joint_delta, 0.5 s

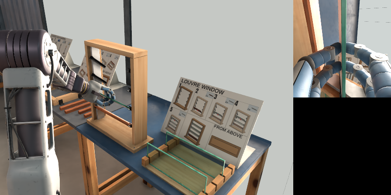R joints -18 14 112 -75 41 105, 932 34 205, 68 -45 -58, 49 -31 81, 0, tips 19 -6 146, 18 9 146, -18 8 146, -18 -7 146. Torso joints 262. Camera -37 -341 676, 89 18 -41, 20 -98 0

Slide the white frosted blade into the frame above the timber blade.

R522531489465478527500t500529481i500459469m500459470r500537472
